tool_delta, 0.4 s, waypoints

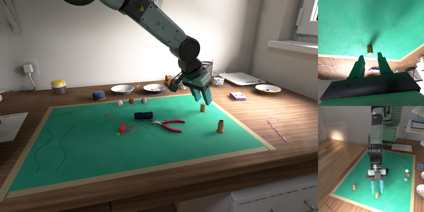R 161 275 700, 38 87 32, -64 0 77, 38. Camera 327, 0 40 92, 100 1 0

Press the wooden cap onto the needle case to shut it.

R510500518
